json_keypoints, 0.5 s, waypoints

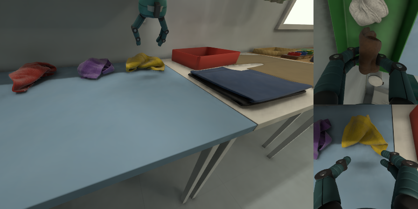R 655 -170 139, 50 -1 -86, 0 -100 1, 69, tips 0 -44 146, 12 42 146, -12 43 147. L 391 448 124, 1 28 -96, 0 -96 -28, 17, tips 0 22 146, 12 -13 147, -12 -13 147. Base. Head -20 35. Camera 182 -30 175, 77 -28 -58, -34 -94 0
{"right": {"points": [594.6, -169.4, 242.7, 654.7, -125.5, 138.5, 654.8, -214.7, 139.2], "thumb": [0.0, -43.8, 145.6], "index": [11.5, 42.4, 146.4], "middle": [-11.5, 42.6, 146.6]}, "left": {"points": [389.5, 414.0, 239.5, 391.2, 429.9, 119.1, 391.3, 465.8, 129.7], "thumb": [0.0, 21.7, 145.8], "index": [11.5, -12.9, 146.7], "middle": [-11.5, -12.9, 146.6]}, "base": [0.0, 0.0, 0.000], "head": [-0.349, 0.619]}

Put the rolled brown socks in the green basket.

{"right": {"points": [594.5, -169.4, 242.9, 654.6, -125.2, 138.8, 654.8, -215.2, 139.5], "thumb": [0.0, -43.9, 145.4], "middle": [-11.5, 43.0, 146.6]}, "left": {"points": [377.9, 411.1, 216.3, 379.5, 428.6, 96.4, 379.6, 461.3, 106.1], "thumb": [0.0, 20.1, 145.4], "index": [11.5, -10.8, 145.7], "middle": [-11.5, -11.5, 146.1]}, "base": [-0.2, -0.2, 0.000]}
